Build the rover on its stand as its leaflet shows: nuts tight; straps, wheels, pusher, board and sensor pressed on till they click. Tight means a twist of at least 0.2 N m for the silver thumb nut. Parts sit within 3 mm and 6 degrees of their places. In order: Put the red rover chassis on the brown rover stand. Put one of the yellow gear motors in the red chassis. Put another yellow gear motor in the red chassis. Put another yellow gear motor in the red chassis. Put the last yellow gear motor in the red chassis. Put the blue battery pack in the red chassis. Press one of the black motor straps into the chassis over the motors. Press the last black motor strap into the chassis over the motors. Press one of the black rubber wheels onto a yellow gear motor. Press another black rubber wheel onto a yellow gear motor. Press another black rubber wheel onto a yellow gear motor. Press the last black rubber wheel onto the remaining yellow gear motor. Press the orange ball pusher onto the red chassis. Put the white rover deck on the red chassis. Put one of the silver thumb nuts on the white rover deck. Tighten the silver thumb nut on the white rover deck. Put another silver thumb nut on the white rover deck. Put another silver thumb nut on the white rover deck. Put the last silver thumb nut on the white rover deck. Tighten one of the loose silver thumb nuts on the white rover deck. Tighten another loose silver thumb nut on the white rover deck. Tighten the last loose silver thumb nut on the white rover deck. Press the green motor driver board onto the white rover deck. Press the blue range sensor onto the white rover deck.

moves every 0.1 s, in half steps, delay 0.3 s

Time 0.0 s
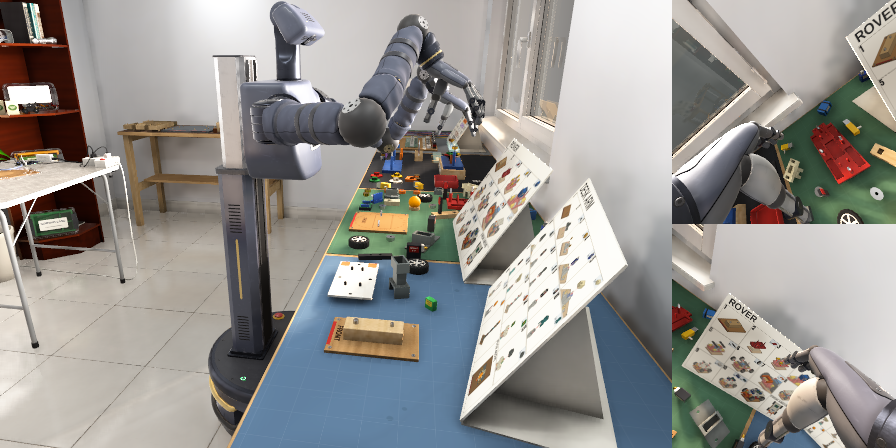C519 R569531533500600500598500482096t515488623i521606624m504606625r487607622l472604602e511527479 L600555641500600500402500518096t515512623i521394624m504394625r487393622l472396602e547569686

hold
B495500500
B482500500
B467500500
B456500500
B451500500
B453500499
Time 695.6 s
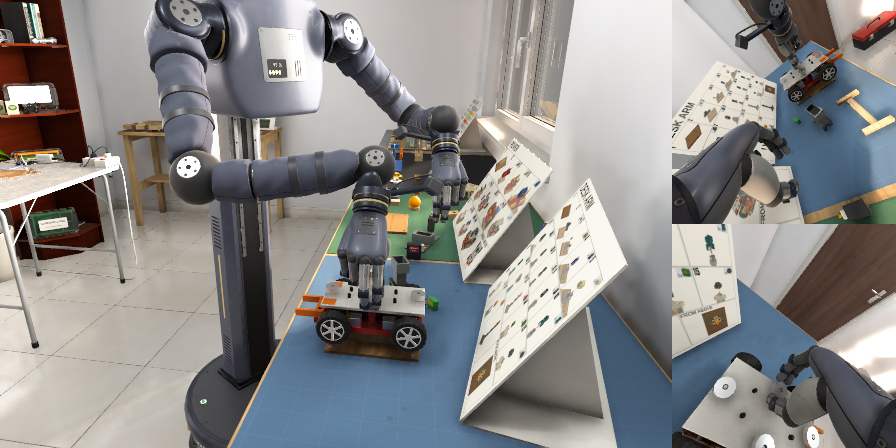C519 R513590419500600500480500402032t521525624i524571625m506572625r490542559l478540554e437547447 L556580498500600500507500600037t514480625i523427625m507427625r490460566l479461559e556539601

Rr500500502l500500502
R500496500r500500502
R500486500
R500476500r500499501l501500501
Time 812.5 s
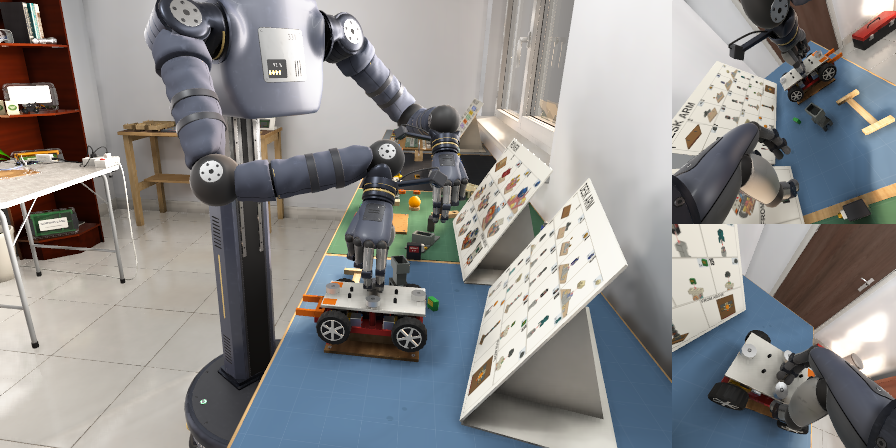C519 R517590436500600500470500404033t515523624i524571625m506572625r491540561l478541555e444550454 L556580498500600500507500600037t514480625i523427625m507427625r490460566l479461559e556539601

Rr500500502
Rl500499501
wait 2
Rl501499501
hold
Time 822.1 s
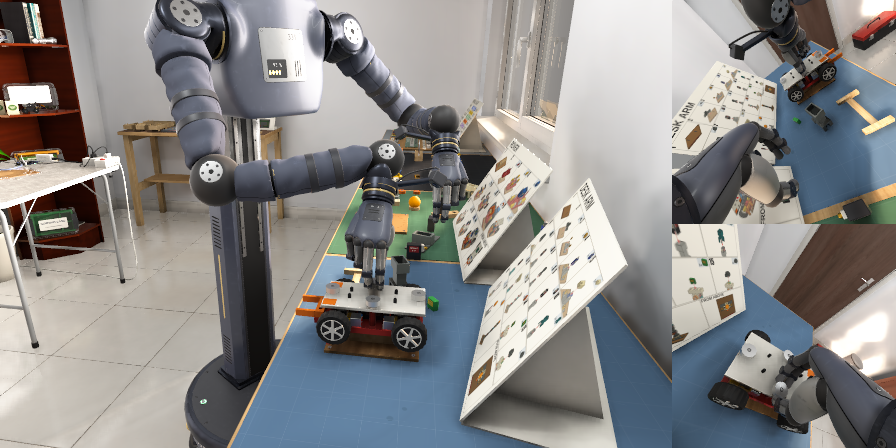C519 R517590436500600500470500404016t515532624i523563625m506563625r490540560l479540555e444550454 L556580498500600500507500600037t514480625i523427625m507427625r490460566l479461559e556539601

Rt500505499i500498499m500498499r500500501l500500501
Rt500499500i500501500m500501500
Rt500498500i500502500m500502500r500499501
Rt500497500i500503500m500503500
Rt500496500i500504500m500504500
Rt500493500i500507500m500507500r500500502l501499502
Rt500494500l501499504
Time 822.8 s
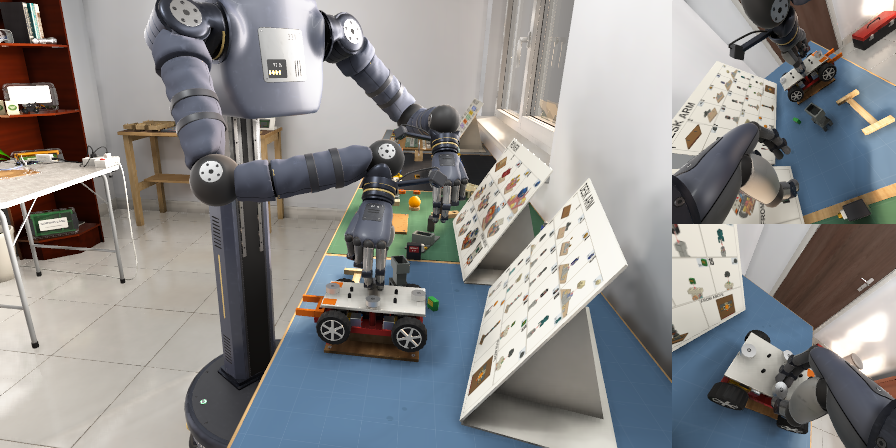C519 R517590436500600500470500405021t515529624i524565625m506565625r490540559l478540554e444550454 L556580498500600500507500600037t514480625i523427625m507427625r490460566l479461559e556539601

Rt500495500r500501504
Rr500500504l500500503
Rr500500504
Rl500500502
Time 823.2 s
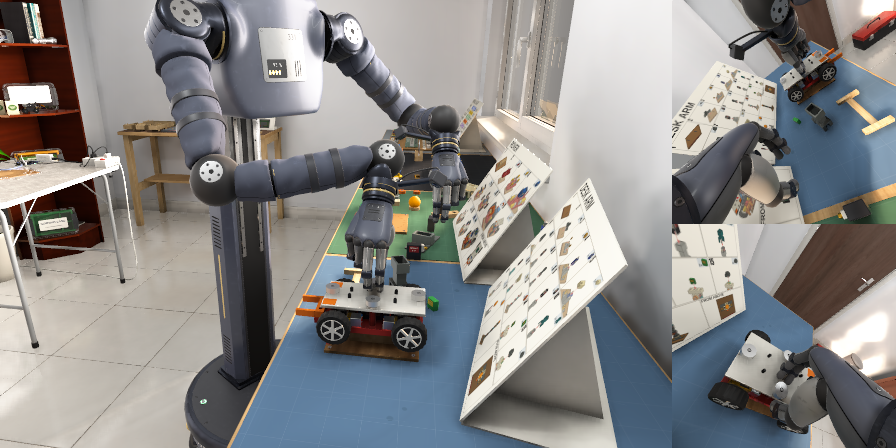C519 R517590436500600500470500405033t515523624i524571625m506571625r490540561l479539556e444550454 L556580498500600500507500600037t514480625i523427625m507427625r490460566l479461559e556539601

hold
hold
hold
hold
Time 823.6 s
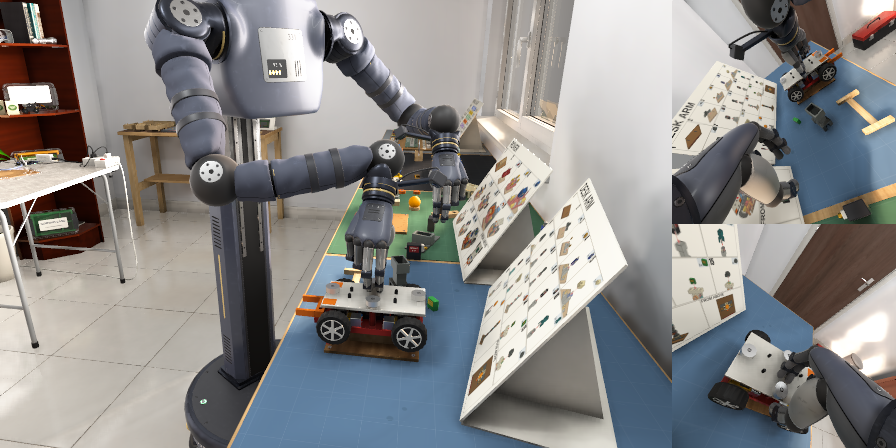C519 R517590436500600500470500404037t515521624i524572625m506573625r490540566l479539560e444550454 L556580498500600500507500600037t514480625i523427625m507427625r490460566l479461559e556539601

hold
Rt500507500i500493500m500492500
R500500500498500499500t500511500i500490500m500489500
Rt500508500i500493500m500493500
R500500500t501507499i499498500m500497499l500500499
Rt502515495i498495498m500493496r500500497l500500497
Rt502517494i499494498l501500497
Ri499493498m500492497r500500497
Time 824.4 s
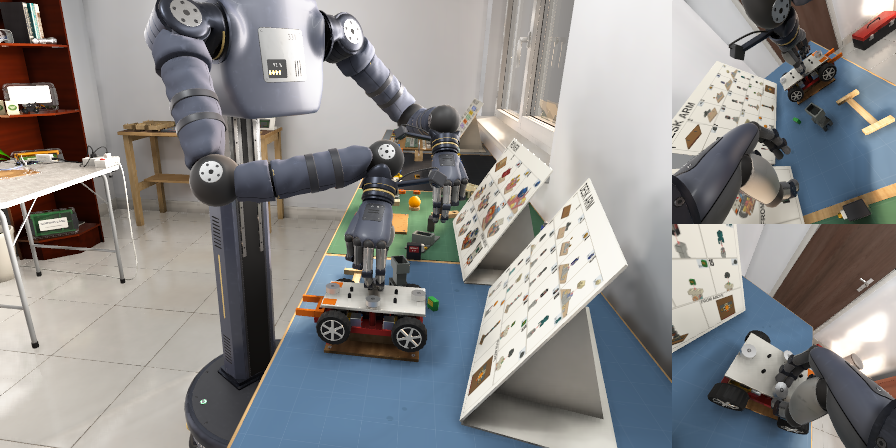C519 R517590436500600500470500405020t515529624i524564625m506565626r490540566l479539560e444550454 L556580498500600500507500600037t514480625i523427625m507427625r490460566l479461559e556539601

Rt502517494i499493498m500491497r500500497l501501498
Rt502519494i499490497m499489496l500500498
Rr500500497l500500498
Rr500500497l500500498
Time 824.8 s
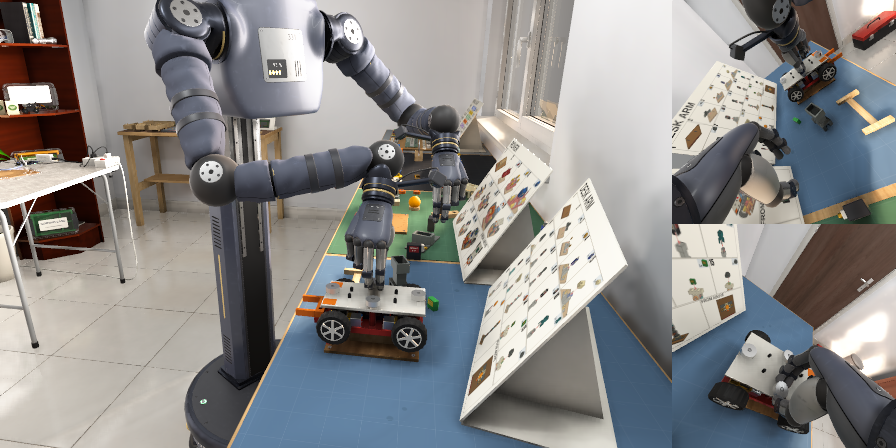C519 R517590436500600500470500404017t515532623i523564624m506564625r490540562l479540556e444550454 L556580498500600500507500600037t514480625i523427625m507427625r490460566l479461559e556539601

Rt501518494i498492498l500501498
Rt501517495i498493498m500491497r499501498l500501498
Rt501516495l500501498
Rt502515495i499493498m500492497r500501498
Rt501508498i500497499m500496498r500500499
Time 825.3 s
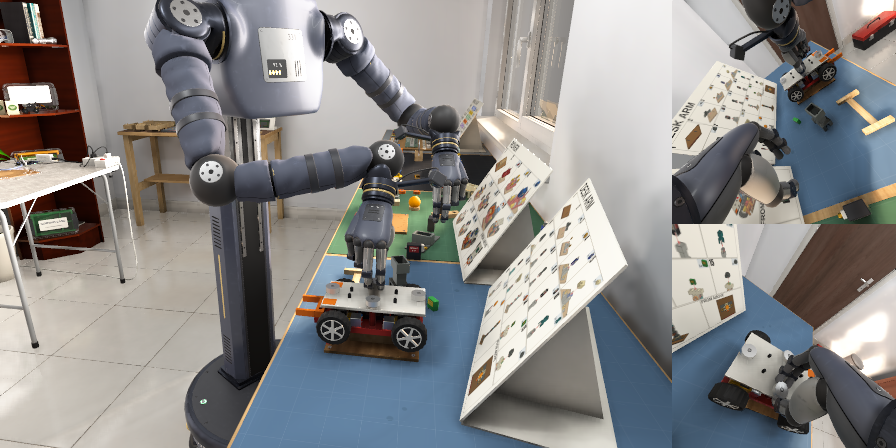C519 R517590436500600500470500404017t515531624i523563625m505563625r490541558l479541553e444550454 L556580498500600500507500600037t514480625i523427625m507427625r490460566l479461559e556539601

Rt500501500i501500500m500500499r500499501l500500501
Rt500499500i500502500m500501500
Rt500498500i500503500m500503500r500500501
Rt500497500i499504500m500504500
Rt500492500i500506500m500507500r500500502l500500501
Ri500506500r500500504l500500503
Rm501504500r500499504l501498505
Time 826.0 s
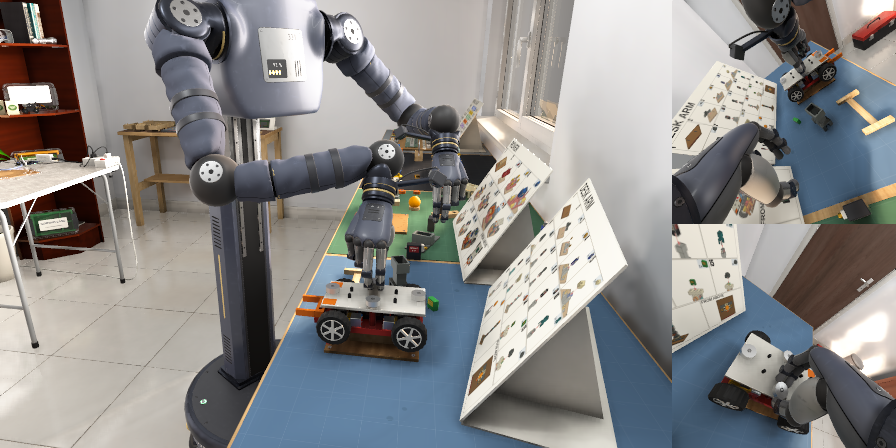C519 R517590436500600500470500404021t515529624i524565625m505565625r490540558l478541553e444550454 L556580498500600500507500600037t514480625i523427625m507427625r490460566l479461559e556539601

Rr500499503
Rr500500502l501499503
Rr500500502l500500502
Rr500500502
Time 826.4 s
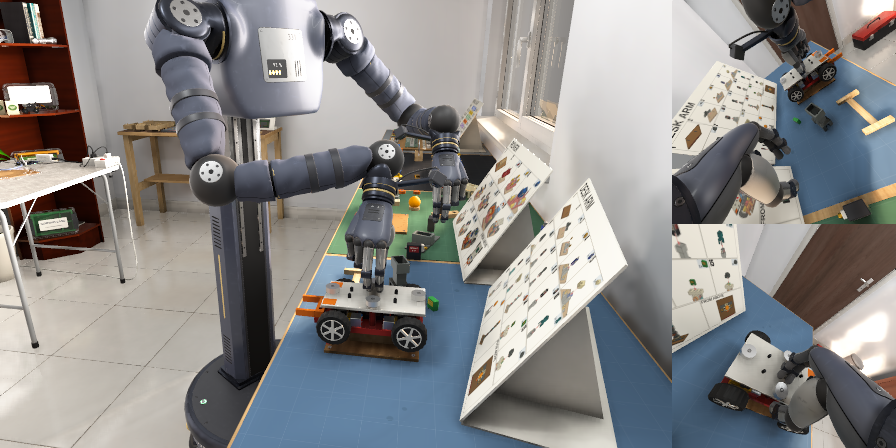C519 R517590436500600500470500405035t514522624i524572625m506572625r490540562l479540557e444550454 L556580498500600500507500600037t514480625i523427625m507427625r490460566l479461559e556539601

Rr500500502l500500501
hold
Rr500501501
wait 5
Rt501507500i500494500m500492500
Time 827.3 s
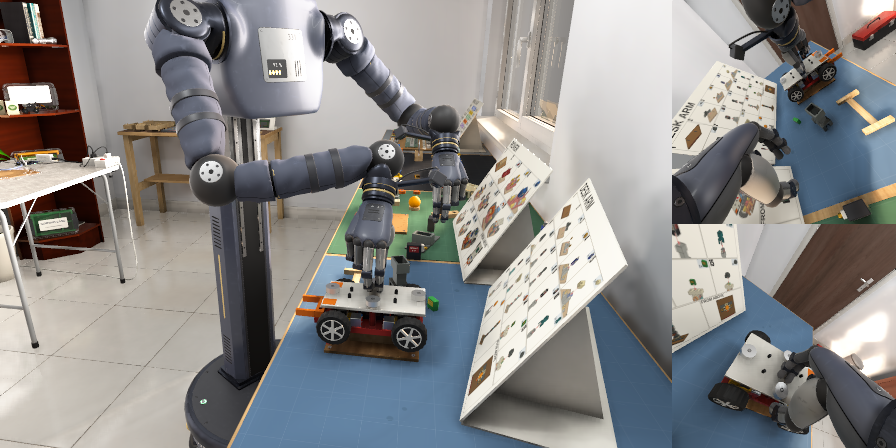C519 R517590436500600500470500404036t514521624i524572625m506573625r490540566l479539559e444550454 L556580498500600500507500600037t514480625i523427625m507427625r490460566l479461559e556539601

Rt501511500i500490500m500489500
Rt500507501i500493501m500493501
Rt500507499i500498500m500498499r500500499l500500499
Rt501516495i499495498m499494497r500500497l500500498
Rt502519493i499493497m499492496l501500497
Rt502518494i499491498m500490497r500500497
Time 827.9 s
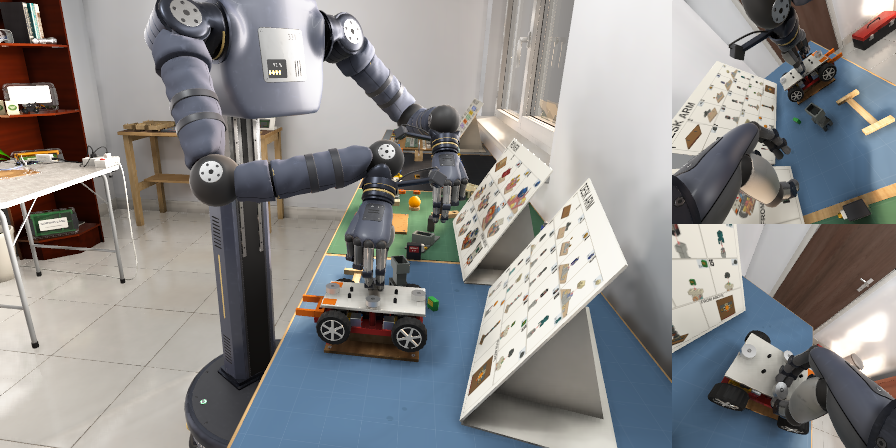C519 R517590436500600500470500405020t515530625i524564625m506565626r490540566l479539559e444550454 L556580498500600500507500600037t514480625i523427625m507427625r490460566l479461559e556539601

Rr500500497l501501497
Rr500500497
Rt501516495i499493498r500500497l500500498
Rt501515496i499494498m499492497r500500497l500500498
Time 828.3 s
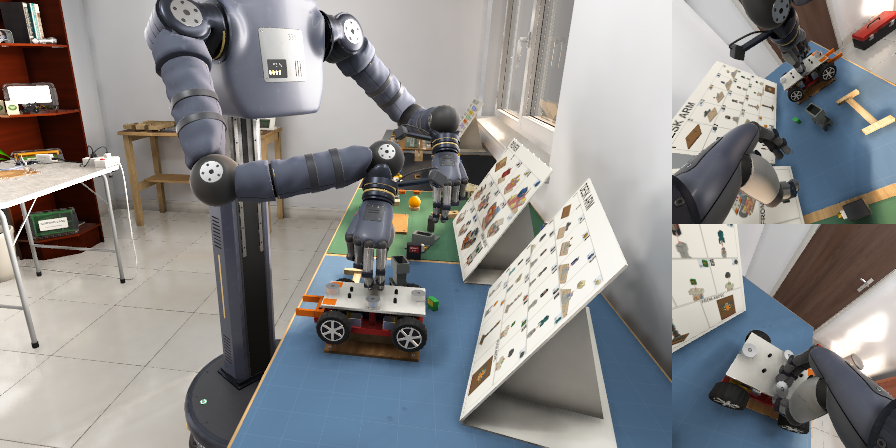C519 R517590436500600500470500404017t515532624i524563625m506564625r490540562l479539556e444550454 L556580498500600500507500600037t514480625i523427625m507427625r490460566l479461559e556540601

Rt501513496l500500498
Rt501512496i499495498m500493497r500501498l500501498
Rt501509497i499497499m500495498
Rt500503500i500499500m500498500r500500501l500500501
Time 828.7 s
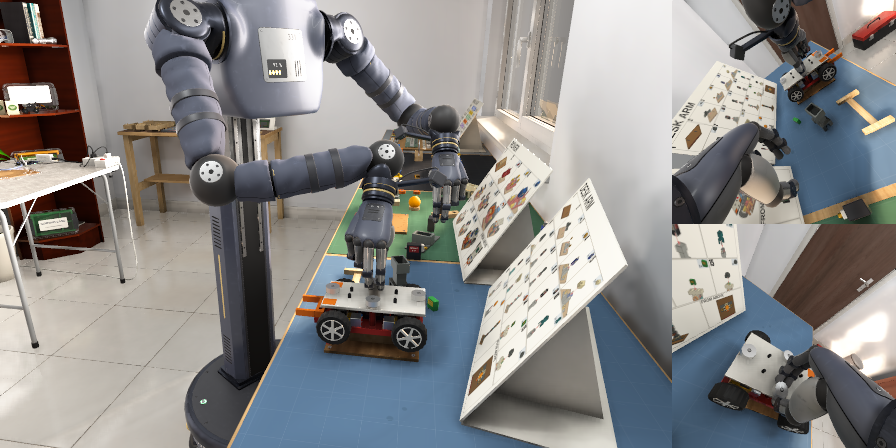C519 R517590436500600500470500405017t515532624i524563625m506564625r491540559l479540553e444550454 L556580498500600500507500600037t514480625i523427625m507427625r490460566l479461559e556539601

Rt500499500i500501500m500501500
Rt500498500i500502500m500502500
Rt500497500i500503500m500504500
Rt500496500i500504500m500504500
Rt500493500i500507500m500507500r500500502l500499502
Rm500505500r500500504l500499504
Rt500496500
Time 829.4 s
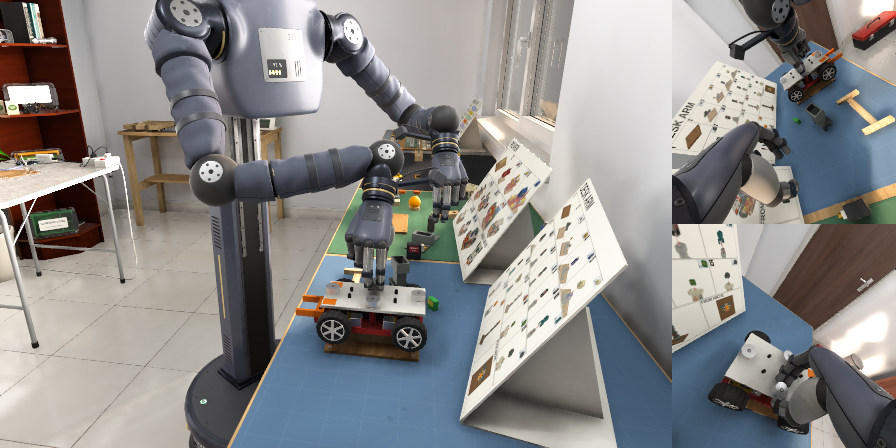C519 R517590436500600500470500405022t515528624i524565625m506566625r491540559l479540553e444550454 L556580498500600500507500600037t514480625i523427625m507427625r490460566l479461559e556539601

Rt500498500r499500504l500500504
Ri500501500l500500502
hold
Rr500500502l501500501
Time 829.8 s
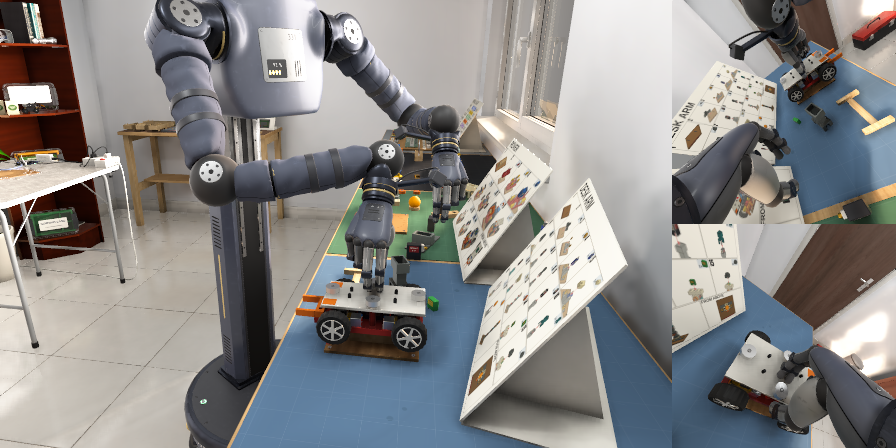C519 R517590436500600500470500405036t515522624i524572625m506573625r491540563l478539557e444550454 L556580498500600500507500600037t514480625i523427625m507427625r490460566l479461559e556539601

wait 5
Rt500508500i500493500m500491500
R500498500502500501500t500511500i500489500m500489500
Rt500505500i500495501m500496500
Rt501508498i499497499m500496498r500500499l500500499
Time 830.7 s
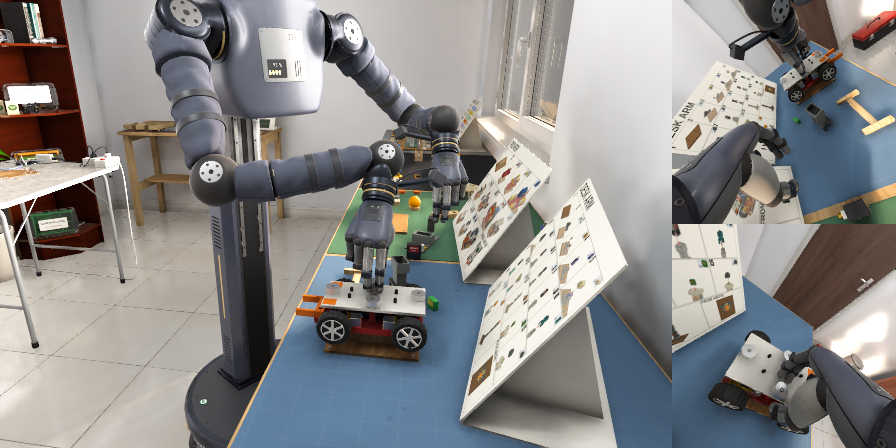C519 R517590436500600500470500404036t515521624i524573625m506573625r490540566l479539560e444550454 L556580498500600500507500600037t514480625i523427625m507427625r490460566l479461559e556539601

Rt502516495i499494498m500492496r500500497l500500497
Rt501514496i499495498m500493497
Rr500500497l501500497
Rt501516495i499494498m499491497r500500497l501501497
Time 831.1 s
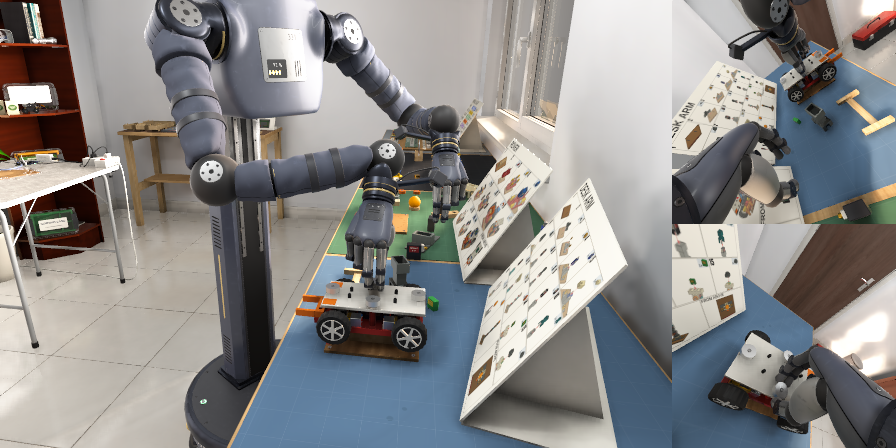C519 R517590436500600500470500404021t515529624i524565625m506565625r490540566l479539559e444550454 L556580498500600500507500600037t514480625i523427625m507427625r490460566l479461559e556539601

Rt502517494i499493498m499491496
Rt502519494i499491498m500489497r500500497l500500498
Rt502518494i499492498r500501497l500500498
hold
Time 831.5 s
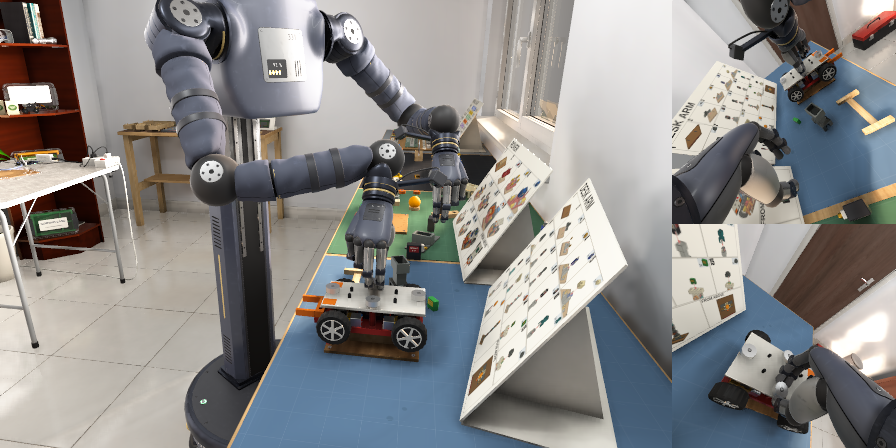C519 R517590436500600500470500404017t515532624i523564625m506564625r490540562l479539556e444550454 L556580498500600500507500600037t514480625i523427625m507427625r490460566l479461559e556539601

Rt501516495i499493498m499491496r500501498l500501498
Rt501512496i499495498m499493497
Rt500504499i500498500m500498499r500499500l500500501
Rt500499500i500501500m501501500
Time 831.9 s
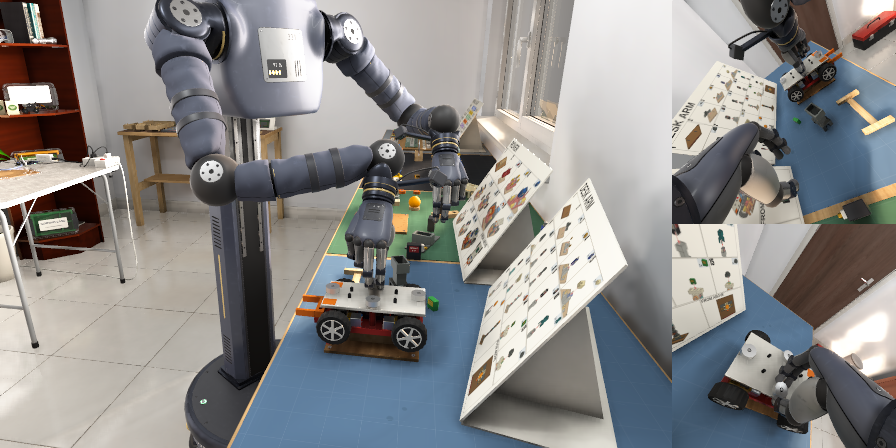C519 R517590436500600500470500404017t515532624i524563625m506564625r490541558l479541552e444550454 L556580498500600500507500600037t514480625i523427625m507427625r490460566l479461559e556539601

Rt500498500i500502500m501502500r500500501
Rt500497500i500504500m500503500
Rt500496500i500504500m500504500
Rt500493500i500506500m500508500r500500503l501499502
Rt500494500i500505500m500506500r500500504l501498503
Rm500503500r500500504
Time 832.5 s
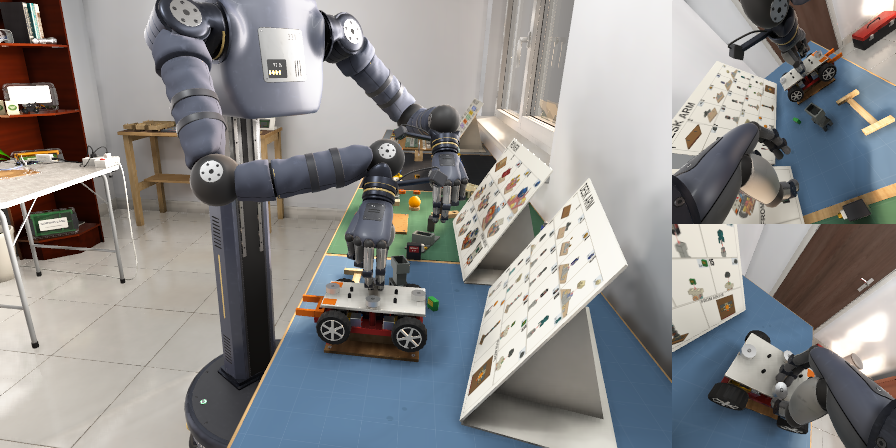C519 R517590436500600500470500405025t515528624i524567625m506568625r490541559l478540554e444550454 L556580498500600500507500600037t514480625i523427625m507427625r490460566l479461559e556539601

Rr500500504l500500502
Rt500499501r500500502l500500502
Rr500500502
Rt500499500i500501500l500500502
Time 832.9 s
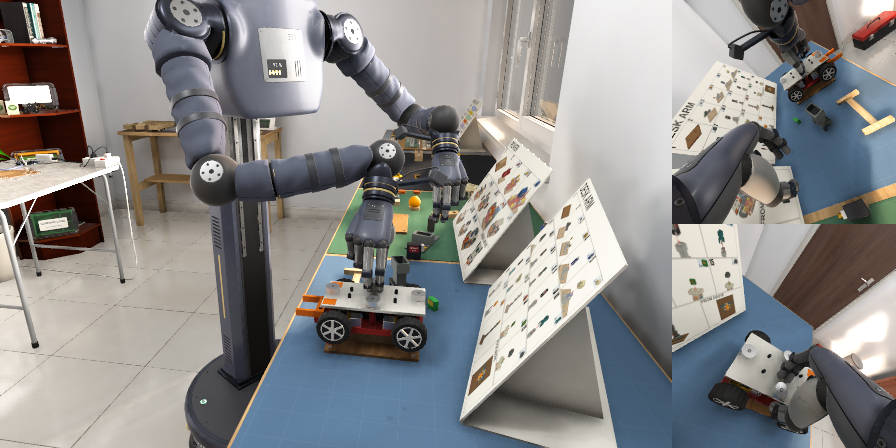C519 R517590436500600500470500404035t515522624i524572625m507573626r490540563l479538557e444550454 L556580498500600500507500600037t514480625i523427625m507427625r490460566l479461559e556539601

Rr500500501
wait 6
Rt500508500i500493500m500491500
R498502499t500512500i500489500m500488500
Rt500505500i500495500m500498499
R500500500t501508498i499497499m500496498r500500499l500501499
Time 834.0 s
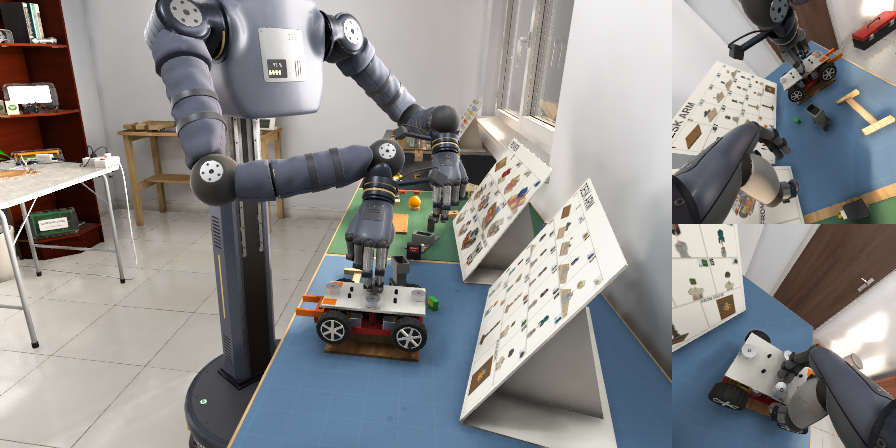C519 R517590436500600500470500404037t515521624i524573625m507573626r490540566l479539559e444550454 L556580498500600500507500600037t514480625i523427625m507427625r490460566l479461559e556539601

Rt502516495i499495498m499493496r500500497l501501498
Rt502523492i498490497m499488496l501500497
Rt502522492i499490497m499488496r500500497l501500497
Rt502522492i499490497m500488496r500500497
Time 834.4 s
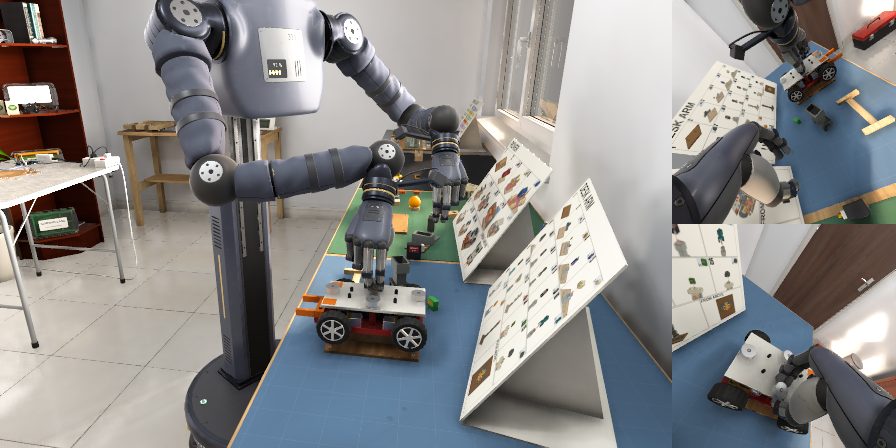C519 R517590436500600500470500404020t515530624i524565625m507565625r490540565l479539559e444550454 L556580498500600500507500600037t514480625i523427625m507427625r490460566l479461559e556540601

Ri499490497l500500498
R499498497r499500497l500500498
Rt502521493i498492498l500500498
Rt502520493m499490496r500501497l500501498
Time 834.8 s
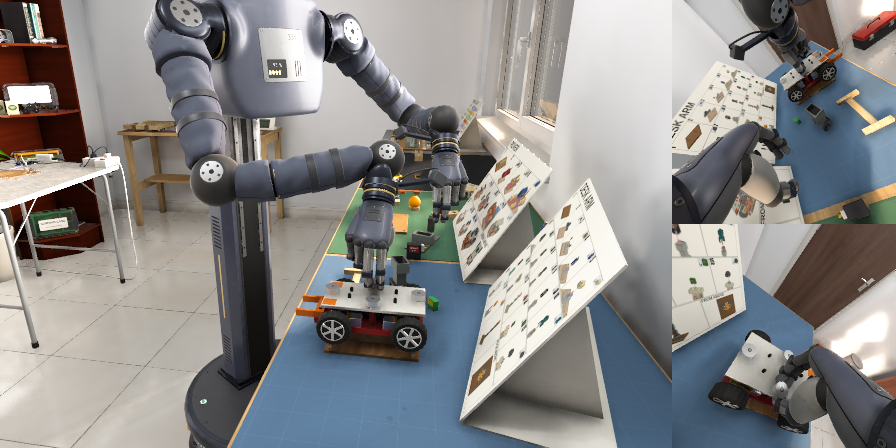C519 R517590436500600500470500404016t515532623i524563624m506563625r491540562l479539556e444550454 L556580498500600500507500600037t514480625i523427625m507427625r490460566l479461559e556539601

Rl500501498
Rt502519494i499493498r500501498
Rt502517494m500491497r500501499l500501499
Ri499494498l500501499
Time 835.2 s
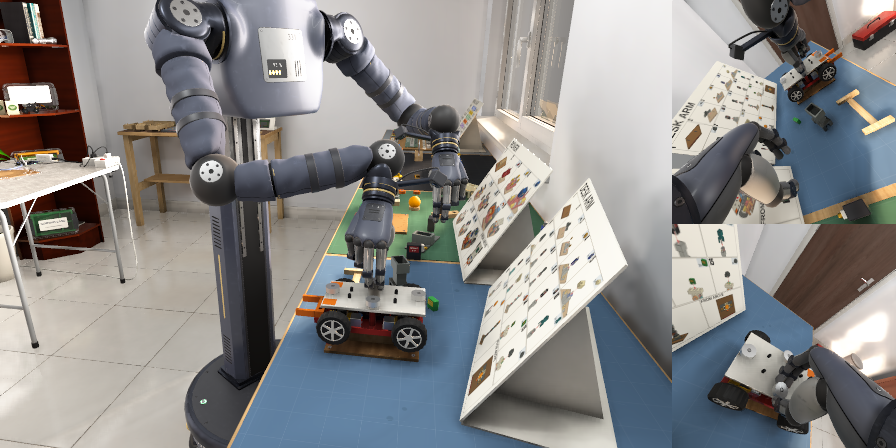C519 R517590436500600500470500404016t515532624i523563625m506563625r490540559l479540553e444550454 L556580498500600500507500600037t514480625i523427625m507427625r490460566l479461559e556539601

Rt502516495m500492497r499501499
Rr499501499
hold
Rr500501499
hold
Rt501508498i500497499m500496498
Rt500501500i500500501m500499500r500499500
Rt500499500i500502500m500502500
Rt500498500i500503500m500503500
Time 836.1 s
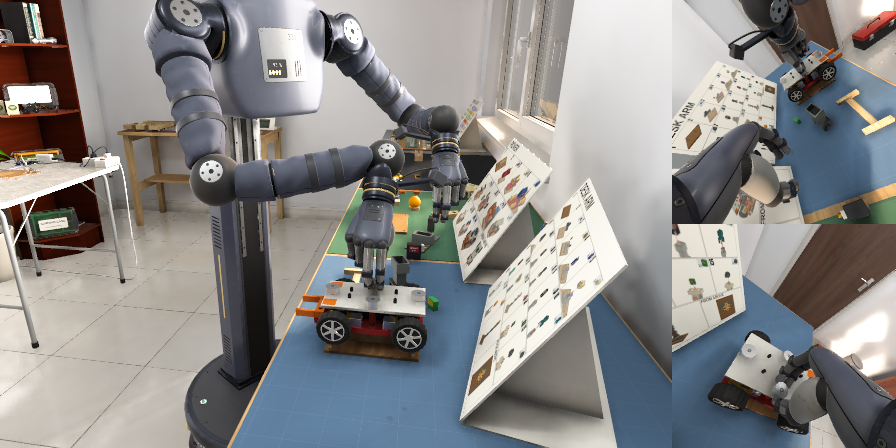C519 R517590436500600500470500404017t515531624i523563625m506563625r490543556l478541551e444550454 L556580498500600500507500600037t514480625i523427625m507427625r490460566l479461559e556539601

Rt500497500i500504500m500504500
Rt500493500i500507500m500507500r500499502l500499501
Rt500493500m500506500r500499504l501497503
Ri500504500r500499507l501498505
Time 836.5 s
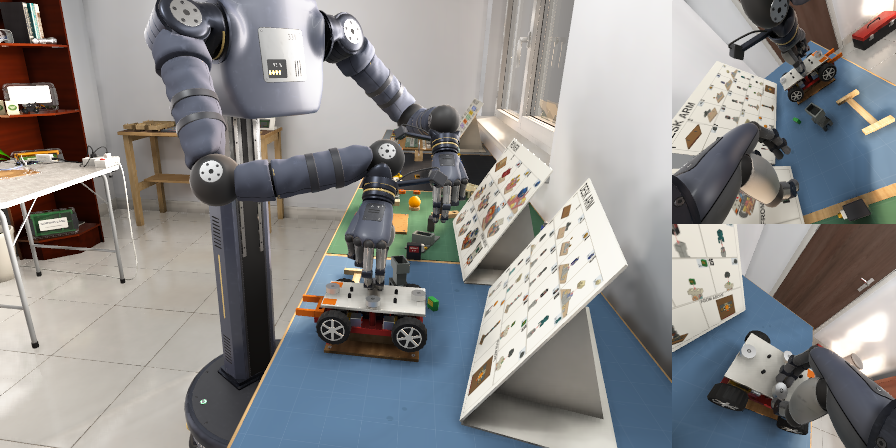C519 R517590436500600500470500405022t515528624i523565625m506566625r490542556l478541551e444550454 L556580498500600500507500600037t514480625i523427625m507427625r490460566l479461559e556539601

hold
Ri500501500m501501500r500500504l500500502
Rr500500502l500500502
Rr500500502
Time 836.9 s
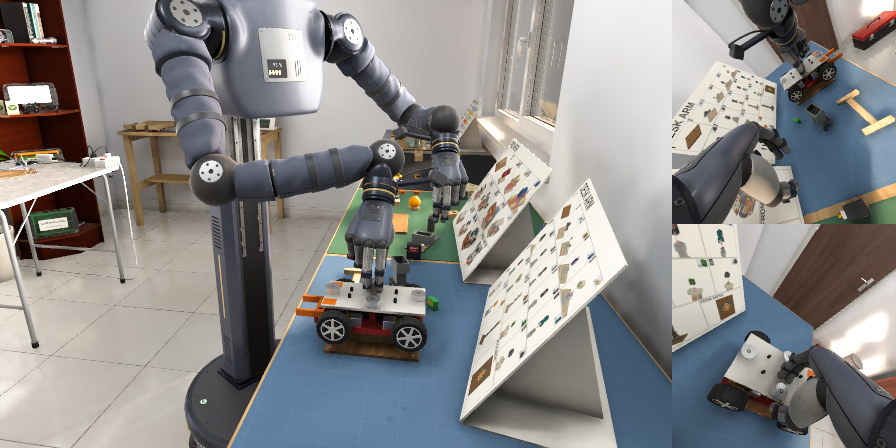C519 R517590436500600500470500405035t514521624i523571625m506572625r490540561l479539555e444550454 L556580498500600500507500600037t514480625i523427625m507427625r490460566l479461559e556539601

Rr500500502
Rl500500502
Rr500500501
hold
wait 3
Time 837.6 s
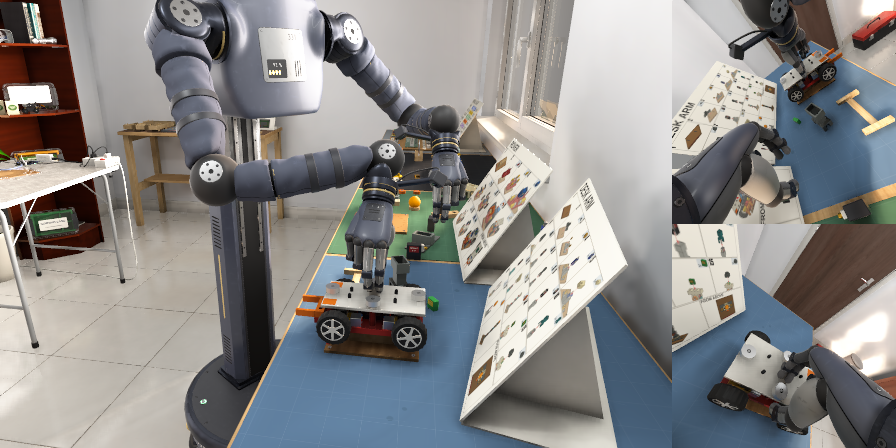C519 R517590436500600500470500404037t514521624i523572625m507573625r490540566l478539559e444550454 L556580498500600500507500600037t514480625i523427625m507427625r490460566l479461559e556539601

hold
R500500500498498499500t501508500i500493500m500492500
R501500503t501511500i500490500m500489500
Rt500505500i500495500m500495500
Rt501508498i500497499m499497498r500500499
R500500500t501517494i499494498m499493496r500500497l501501498
Rm499492497
Rt501514496m500493498r500500497l501501497
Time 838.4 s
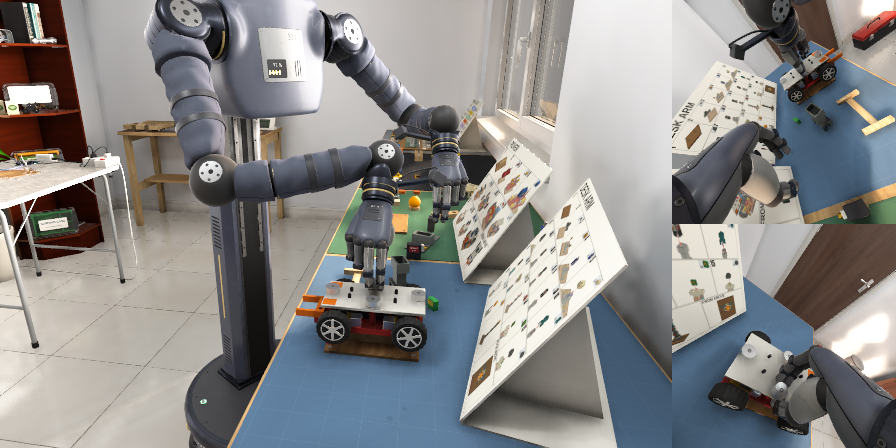C519 R517590436500600500471500404021t515529624i523565625m507566625r490540566l478539559e444550454 L556580498500600500507500600037t514480625i523427625m507427625r490460566l479461559e556539601

Rt502517495i499492498m500491497r500500497
Rt502518494l500500498
Rt502520493i499491497m500489496r500500497l500500498
Rm500490497l500500498
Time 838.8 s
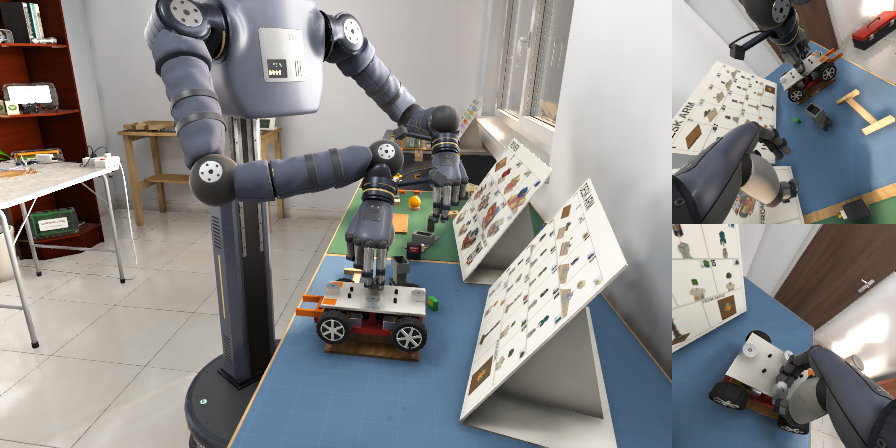C519 R517590436500600500471500404017t515532623i523564624m506564624r490540562l479540556e444550454 L556580498500600500507500600037t514480625i523427625m507427625r490460566l479461559e556539601

Rt501518494i499492498r500501497l500501498
Rm500491497l500501498
Rt501514496i499495499m500493498
Rt500505499i500498499m500498499r500499501l500499500
Rt500499500i500501500m500501500l500499501
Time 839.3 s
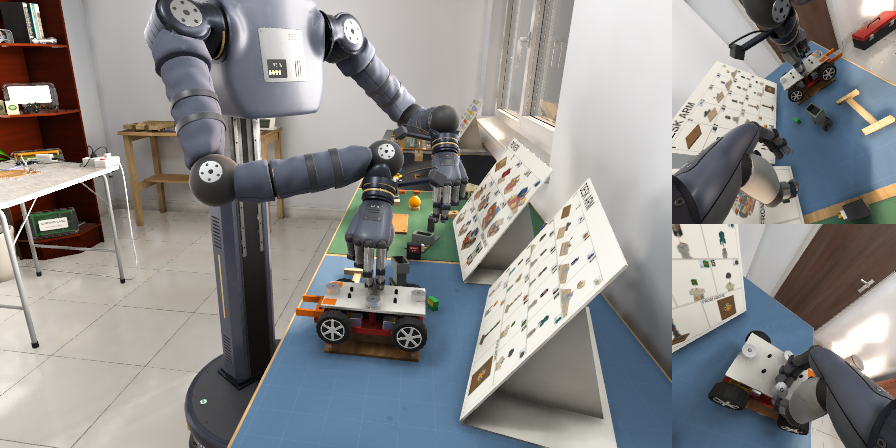C519 R517590436500600500471500404017t515532624i524563624m506564625r490540559l479540554e444550454 L556580498500600500507500600037t514480625i523427625m507427625r490460566l479461559e556539601

Rt500498500i500502500m500502500
Rt500497500i500503500m500503500
Rt500497500i500504500m500504500
Rt500493500i500506500m500507500r500500503l501499502
Ri500506500r500500504l501498503
Rr500499503
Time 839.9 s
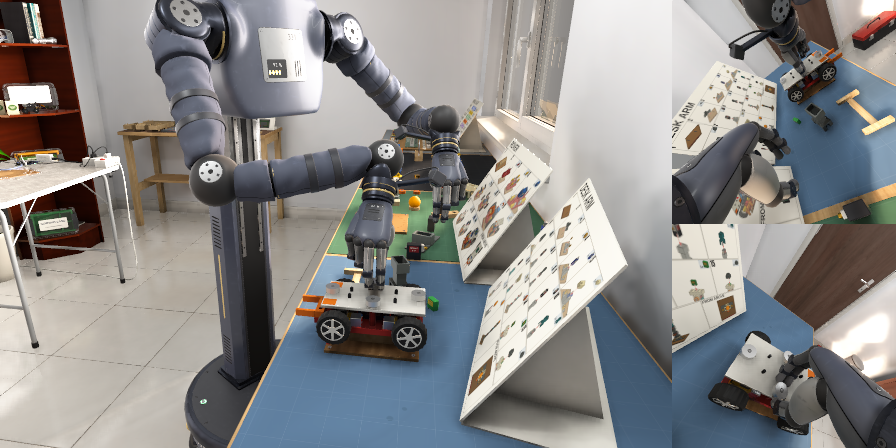C519 R517590436500600500471500404024t515527624i524566625m506567625r490540559l478540553e444550454 L556580498500600500507500600037t514480625i523427625m507427625r490460566l479461559e556539601

Rr500500502l500500502
Rr500500502l500500502
Rt500499500i500501500
Rr500500502l500500502
hold
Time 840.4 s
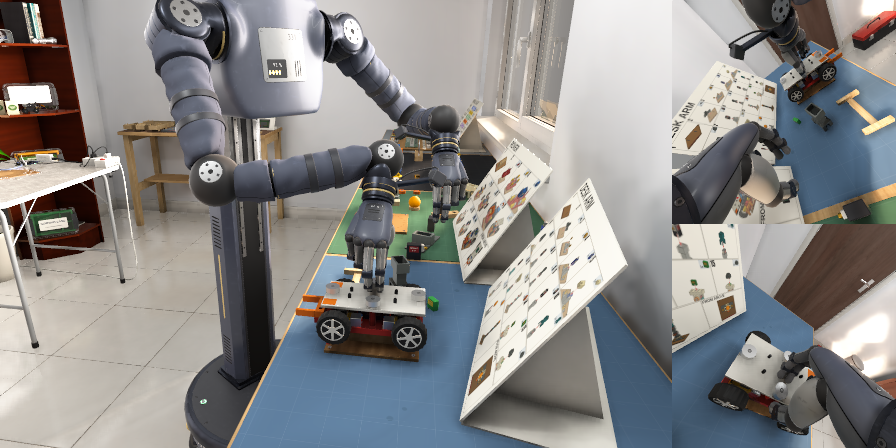C519 R517590436500600500471500404036t515522624i524572625m506573625r490539563l479538557e444550454 L556580498500600500507500600037t514480625i523427625m507427625r490460566l479461559e556539601

Ri500500501
Rr500501501l500501501
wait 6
Rt500507500i500491499m500492500
Rt500511500i500489499m500488500
Rt500502500i500499500m500498500
Rt501508498i499496499m500497498r500500499l501500499
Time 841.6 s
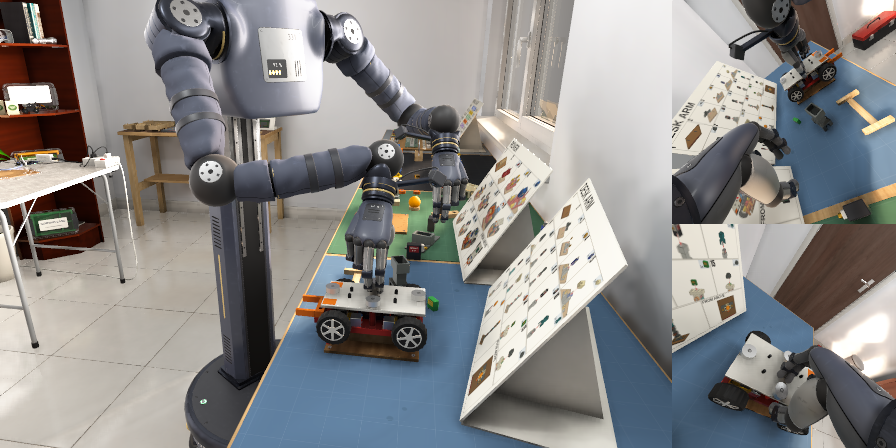C519 R517590436500600500471500404036t515521624i524572626m506573625r490540566l478539560e444550454 L556580498500600500507500600037t514480625i523427625m507427625r490460566l479461559e556539601

Rt502517495i498492498m499493497r500500497l501500497
Rt502524492i498486496m499488496
Rt502522492r500500497l501500497
Rt502523492i499488497m500489496r499500497l500500498
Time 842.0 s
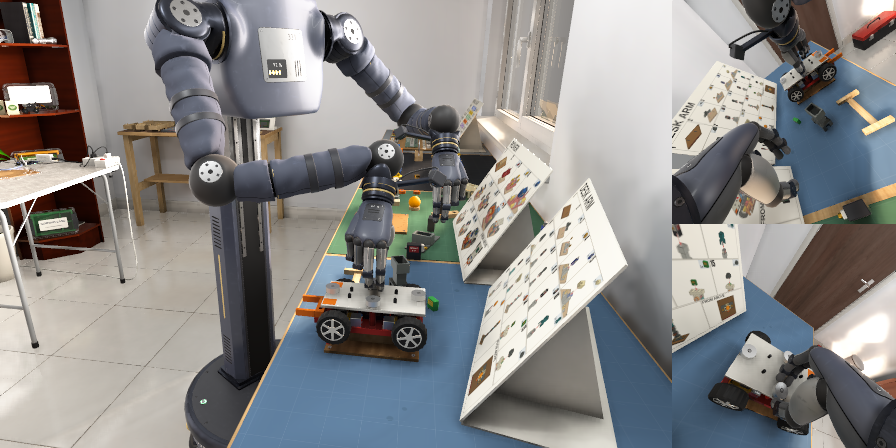C519 R517590436500600500471500404020t515530623i523564625m506565624r491540566l479539559e444550454 L556580498500600500507500600037t514480625i523427625m507427625r490460566l479461559e556539601

Rl500500498
Rr500500497l500500498
Rt502521492i498490496m500490496l500501498
Rt502519493m500491496r500501497l500501498
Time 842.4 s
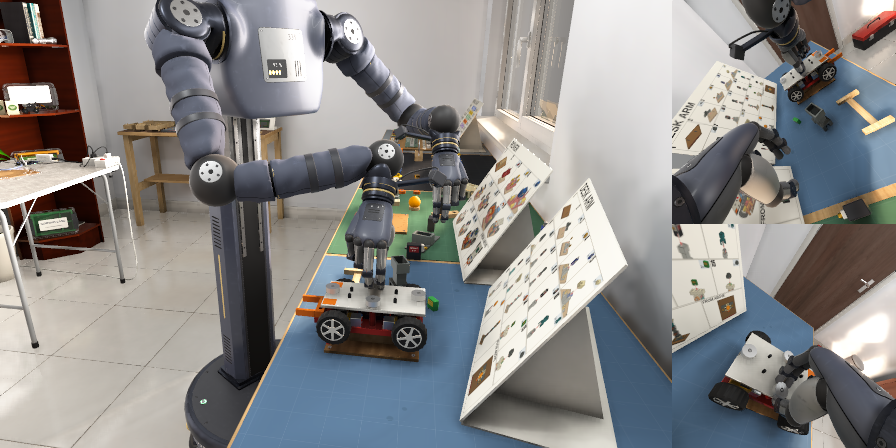C519 R517590436500600500471500404016t515532623i524562625m506563624r490540561l479539555e444550454 L556580498500600500507500600037t514480625i523427625m507427625r490460566l479461559e556539601

Rt502517494i498492497m500492497l500501498
Rr500501498l500501498
Rr500501498
Rl500501499
R499500502r499501499
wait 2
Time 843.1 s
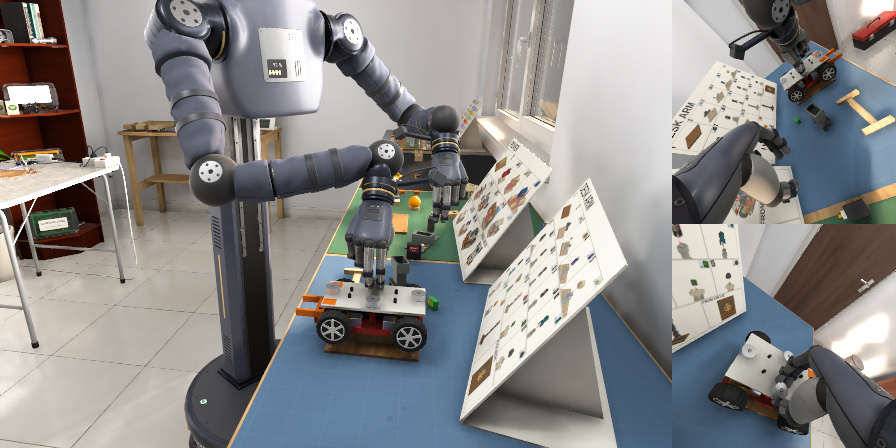C519 R517590436500600500471500404017t515531624i523562625m506564625r490542557l478541552e444550454 L556580498500600500507500600037t514480625i523427625m507427625r490460566l479461559e556539601

Rt501509498i499495499m500496499
Rt499500500i500499500m500499500
Rt500498500i500501500m500501500r501500500
R500502500502502501500t500497500i500503500m500503500
Rt500497500i500504500m500504500
R500500500500500500500t500493500i500507500m500507500r500499502l500499501
Ri500506500r500497503l500500503
Rt500495500r499499506l500499504
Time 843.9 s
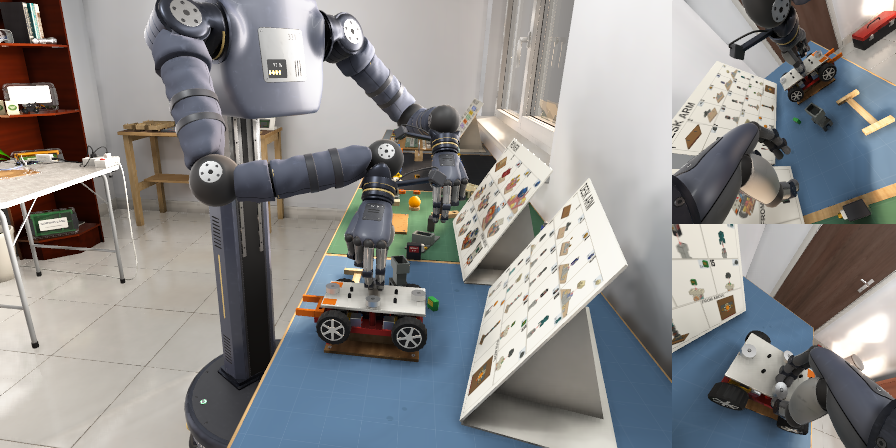C519 R517590436500600500471500404021t515529624i524565625m506566625r490542556l478542551e444550454 L556580498500600500507500600037t514480625i523427625m507427625r490460566l479461559e556539601

Ri500502500r500499504
Rr500499503l501498505
Rr500500502l501498503
Rr500500502l501499503
